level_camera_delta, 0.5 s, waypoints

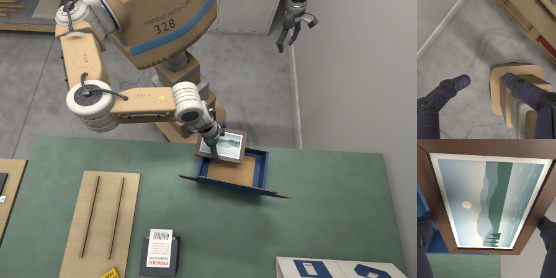R 51 712 201, 33 94 -6, 19 -1 98, 119, tips 0 -68 147, 0 68 147. L 313 647 587, 11 98 -18, -75 -3 -66, 39, tips 0 28 146, 0 -28 146. Base. Camera 824, 0 96 29, 100 -1 0

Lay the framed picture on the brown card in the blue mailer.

R538519424499500499485t500519503i500472504 L500500500500500500501t500500500i500500500 B500500500
